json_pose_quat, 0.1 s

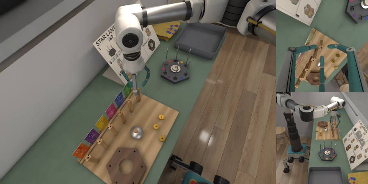R 543 -226 145, 0 0 -100, -100 1 0, 47, tips 0 -30 200, 26 15 199, -26 15 200. Base. Camera 312 67 706, 33 -41 -85, -86 -51 -8
{"arm": {"position": [0.543, -0.226, 0.145], "rotation": [0.001, -0.703, 0.711, 0.001], "gripper": 0.047, "thumb": [0.000, -0.030, 0.200], "index": [0.026, 0.015, 0.199], "middle": [-0.026, 0.015, 0.200]}, "base": [0.000, 0.000, 0.000]}

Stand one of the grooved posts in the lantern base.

{"arm": {"position": [0.545, -0.227, 0.135], "gripper": 0.038, "thumb": [0.000, -0.024, 0.200], "index": [0.023, 0.013, 0.200], "middle": [-0.022, 0.012, 0.200]}}
